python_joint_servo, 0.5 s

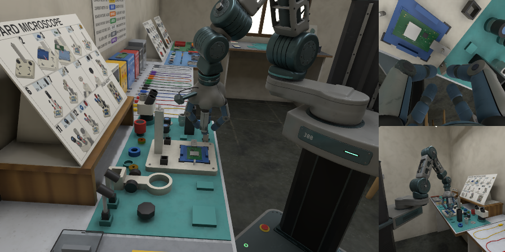R joints 82 -72 17 130 15 43 124, 308 -276 869, -23 -14 -96, -78 -57 27, 30, tips 0 -24 157, 24 0 158, 0 25 158, -25 0 157. Torso joints 591. Base. Camera 868 204 1215, -64 -63 -43, -72 69 7
arm.servo_j([1.440, -1.252, 0.305, 2.276, 0.255, 0.747, 2.170])
arm.gripper.move(0.030)
arm.move_thumb(0.000, -0.024, 0.157)
arm.move_index(0.024, 0.000, 0.158)
arm.move_middle(0.000, 0.025, 0.158)
arm.move_ring(-0.025, 0.000, 0.157)
torso.move(0.591)
base.move(0.000, 0.000, 0.000)

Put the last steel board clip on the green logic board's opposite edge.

arm.servo_j([1.471, -1.278, 0.347, 2.281, 0.271, 0.710, 2.222])
arm.gripper.move(0.031)
arm.move_index(0.025, 0.000, 0.158)
arm.move_middle(0.000, 0.025, 0.157)
